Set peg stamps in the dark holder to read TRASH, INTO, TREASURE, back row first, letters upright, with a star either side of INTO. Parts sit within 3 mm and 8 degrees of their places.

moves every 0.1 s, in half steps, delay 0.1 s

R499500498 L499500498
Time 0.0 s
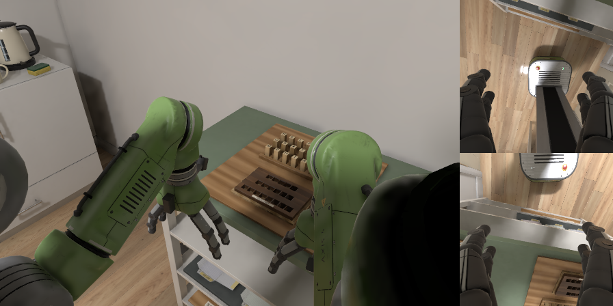C535 R535624342500600500410500543126t518426647i518574647m482574647r482426647e525589271 L476624366500600500590500457126t518574647i518426647m482426647r482574647e434589308

E500510
E500532
E501556
E501565
E501552
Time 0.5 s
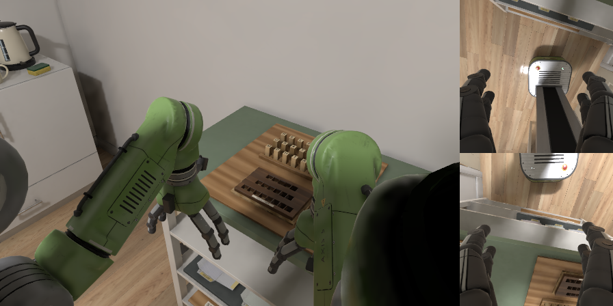C535 R535624342500600500410500543126t518426647i518574647m482574647r482426647e525589271 L476625366500600500590500457126t518574647i518426647m482426647r482574647e434589308

hold
hold
hold
hold
hold
hold
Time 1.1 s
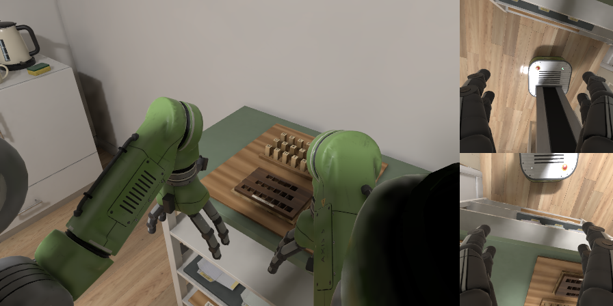C535 R535624342500600500410500543126t518426647i518574647m482574647r482426647e525589271 L476625366500600500590500457126t518574647i518426647m482426647r482574647e434589308

hold
R499490498e500492500 L500490497e500492500
R499476498e500476500 L500476497e500476500
R500460497e500460500 L499460498e500460500
R500452497e500454500 L499452498e500454500
R499454498e500456500 L499454498e500456500
R499466498e500466500 L499466498e500466500
